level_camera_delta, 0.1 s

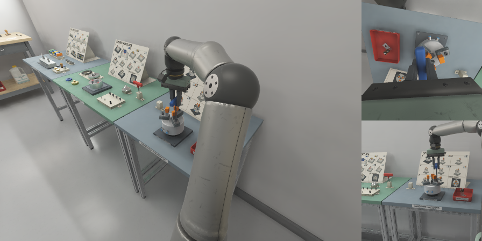R -21 389 629, 0 100 0, -90 0 44, 17. Camera 606, 0 61 79, 100 0 0

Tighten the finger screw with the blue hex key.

R500501500500500500491
